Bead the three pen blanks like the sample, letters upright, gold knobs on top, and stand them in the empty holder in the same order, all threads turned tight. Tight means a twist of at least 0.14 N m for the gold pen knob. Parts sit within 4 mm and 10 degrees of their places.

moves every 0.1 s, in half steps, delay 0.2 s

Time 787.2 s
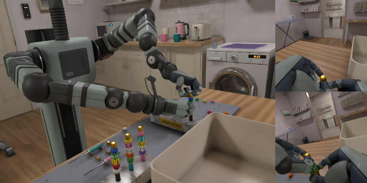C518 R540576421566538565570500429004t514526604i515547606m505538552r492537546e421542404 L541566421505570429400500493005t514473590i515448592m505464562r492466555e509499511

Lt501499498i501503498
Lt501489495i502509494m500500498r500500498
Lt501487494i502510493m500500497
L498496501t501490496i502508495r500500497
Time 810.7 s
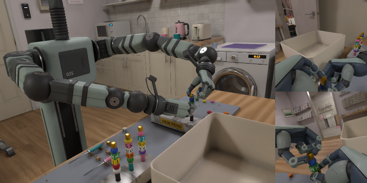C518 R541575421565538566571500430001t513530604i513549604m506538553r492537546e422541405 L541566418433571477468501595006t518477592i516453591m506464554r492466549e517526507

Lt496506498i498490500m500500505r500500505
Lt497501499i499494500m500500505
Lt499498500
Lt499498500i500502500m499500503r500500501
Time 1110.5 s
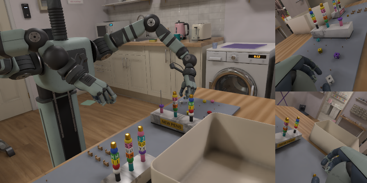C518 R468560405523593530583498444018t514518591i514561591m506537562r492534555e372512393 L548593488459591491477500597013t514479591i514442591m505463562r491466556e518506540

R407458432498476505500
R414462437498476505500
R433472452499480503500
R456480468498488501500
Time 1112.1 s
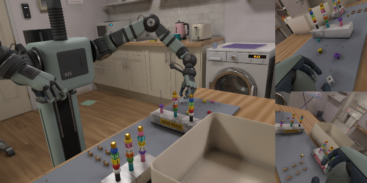C518 R440547384511594532595500469018t514518591i514561591m506537562r492534555e349515398 L548593487459591490476500597013t514479591i514442591m505463562r491466556e518506540

L491526495499502498500
R499498503 L496514500
L496504502500500500500
hold
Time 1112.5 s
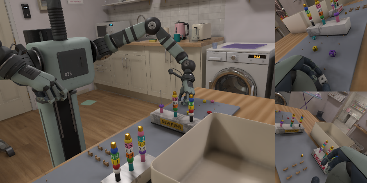C518 R440547384511594532595500469018t514518591i514561591m506537562r492534555e349515398 L546600485459591491478500598013t514479591i514442591m505463562r491466556e519509537

Lt500498500i500501500
Lt500495500i500505500
hold
Li500505500
Li500505500
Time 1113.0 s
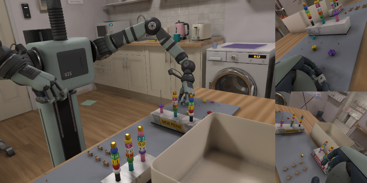C518 R440547384511594532595500469018t514518591i514561591m506537562r492534555e349515398 L546600485459591491478500597010t514476591i514444591m505463562r491466556e520510537

Lt500499500i500505500
Lt500499500i500505500
Lt500501499i500501499
Lt501498498i501502498m500500499r500500499
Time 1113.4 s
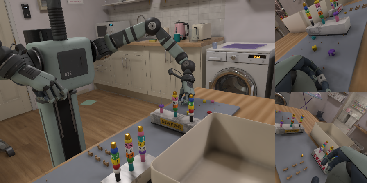C518 R440547384511594532595500469018t514518591i514561591m506537562r492534555e349515398 L546600485459591491478500597005t514474591i515450592m505463562r491466556e520510537

Lt501495497i501504497m500500497r500500497
hold
Lt501494498i501506498m500500497
Lm500500497r500500498
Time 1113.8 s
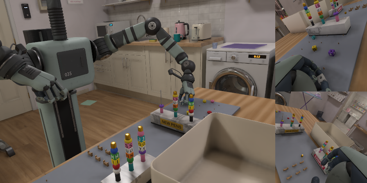C518 R440547384511594532595500469018t514518591i514561591m506537562r492534555e349515398 L546600485459591491478500597004t515473590i515450591m505463560r491466554e520510537

Lr500500498
Lt500494498i501506497m500500497r500500498
L500496500r500500498
L500488500
L498478501m500500498r500499498
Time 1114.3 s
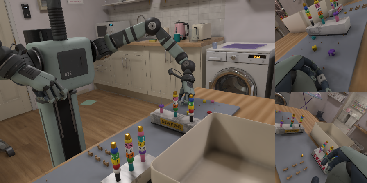C518 R440547384511594532595500469018t514518591i514561591m506537562r492534555e349515398 L546600485459591491478500597004t515473590i516451591m506463556r491466551e520510537

L494462496500498500500
L488448484500492500500
L470440457499482498500m500499498r500499498
L454438433499470498500
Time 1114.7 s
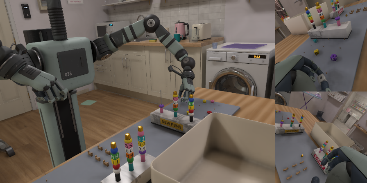C518 R440547385511594532595500469018t514518591i514561591m506537562r492534555e349515398 L545594484459591490476500597004t515473590i516451591m506463554r491465549e518506537

L446438424499466498500
L445440422499464498500
L445440422499464498500
L447440423499464498500
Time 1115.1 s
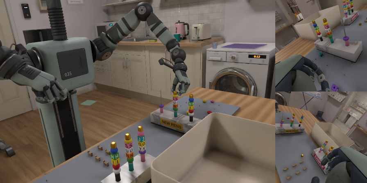C518 R440547384511594532595500469018t514518591i514561591m506537562r492534555e349515398 L536581470463591481456501590004t514473590i516451591m506462553r491465547e510491533

L447440423498466496500
L450446429498468496500
L460458444497474499500
L473470462497482499500
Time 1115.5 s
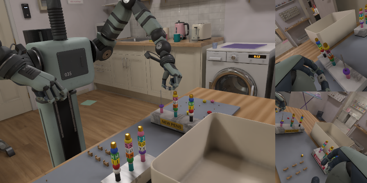C518 R440547384511594532595500469018t514518591i514561591m506537562r492534555e349515398 L525569452471591471435503576004t514473590i516451591m506462552r491465547e495478525

L488484484500490500500
hold
hold
hold
